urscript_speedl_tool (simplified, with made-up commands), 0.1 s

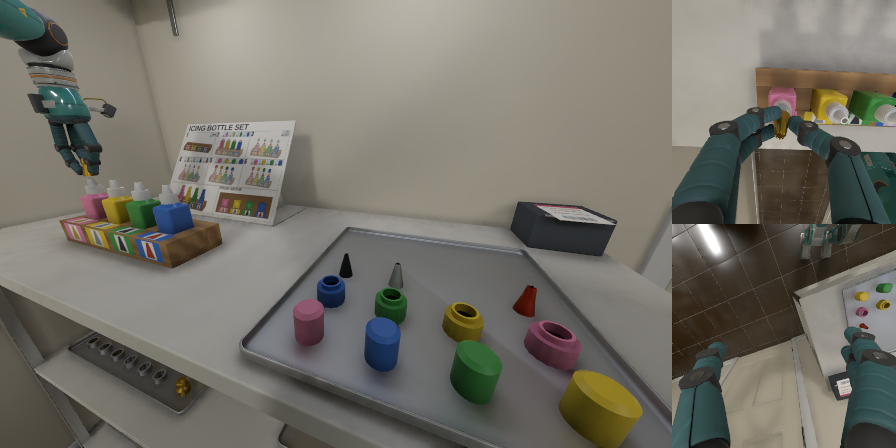R 429 -160 -66, 1 100 0, -78 0 63, 126, tips 0 -75 146, 12 74 147, -12 74 147. L -534 49 497, 1 100 1, 93 -1 -36, 7, tips 0 12 146, 12 -10 146, -12 -14 146. Base. Head 39 20. Camera 207, 0 34 94, 100 0 0

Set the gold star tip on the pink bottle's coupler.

right: speedl(in_tool([0.000, 0.000, 0.000, 0.00, 0.00, 0.00]), a=5)
right: rq_move(0)
right: set_thumb([0.000, 0.000, 0.000])
right: set_index([0.000, 0.000, 0.000])
right: set_middle([0.000, 0.000, 0.000])
left: speedl(in_tool([-0.007, 0.003, 0.046, 0.00, 0.00, 0.00]), a=5)
left: rq_move(255)
left: set_thumb([0.000, 0.000, 0.000])
left: set_index([0.000, 0.000, 0.000])
left: set_middle([0.000, 0.000, 0.000])
set_base([0.000, 0.000, 0.00])
set_head([0.00, 0.00])
